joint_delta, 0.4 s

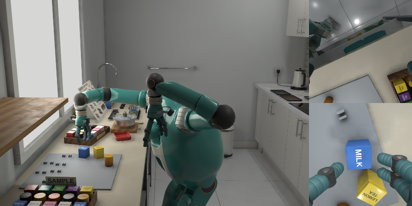R joints 96 62 -64 99 -85 96 8, 500 -185 103, -2 0 -100, -63 -78 1, 46, tips 0 -32 145, 12 31 147, -12 31 147. L joints 127 117 -72 130 -53 110 88, 267 360 272, -1 0 -100, 76 65 0, 126, tips 0 75 145, 12 -74 147, -12 -74 147. Torso joints 442. Base. Camera 697 1594 722, -32 -92 -23, -95 33 0

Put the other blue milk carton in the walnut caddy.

R495498499502495493500502t500498500i500502500m500502500 B500500500
